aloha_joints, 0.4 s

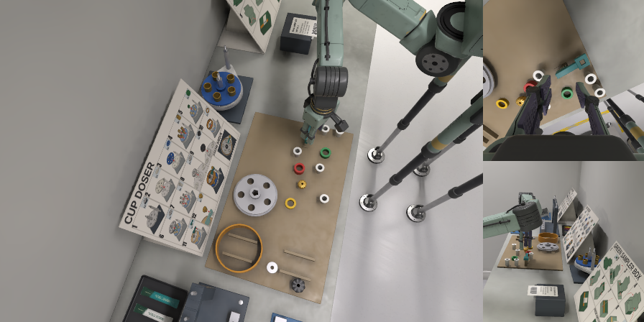R joints 19 109 -80 120 111 -88 133, 516 279 104, 1 0 -100, -51 -86 0, 44. Torso joints 605. Base. Camera 537 753 961, 17 -35 -92, -95 -29 -7
[0.339, 1.907, -1.405, 2.095, 1.936, -1.545, 2.314, 0.37, 0.605, 0.000, 0.000, 0.000]

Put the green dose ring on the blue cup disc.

[0.240, 1.881, -1.491, 2.201, 1.866, -1.451, 2.480, 0.37, 0.605, 0.000, 0.000, 0.000]
